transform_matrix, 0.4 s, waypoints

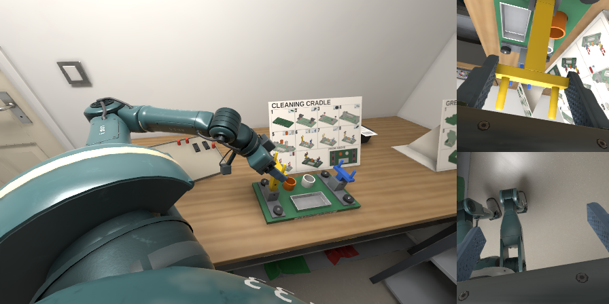R 329 -319 321, 0 0 -100, 0 -100 0, 110. L 402 223 165, 61 -36 -71, 51 86 0, 71. Base. Head 49 37. Camera 86 66 468, 52 61 -60, 76 -65 0
right matrix: 1.000 0.001 0.000 0.329 0.001 -1.000 0.000 -0.319 0.000 0.000 -1.000 0.321; gripper: 0.110
left matrix: -0.609 0.513 0.605 0.402 0.365 0.858 -0.360 0.223 -0.705 0.002 -0.710 0.165; gripper: 0.071
base: 0.000 0.000 0.000
head: 0.862 0.648

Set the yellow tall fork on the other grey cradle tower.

right matrix: 1.000 0.001 0.000 0.329 0.001 -1.000 0.000 -0.319 0.000 0.000 -1.000 0.322
left matrix: -0.608 0.513 0.606 0.402 0.365 0.858 -0.360 0.223 -0.705 0.002 -0.709 0.153; gripper: 0.061
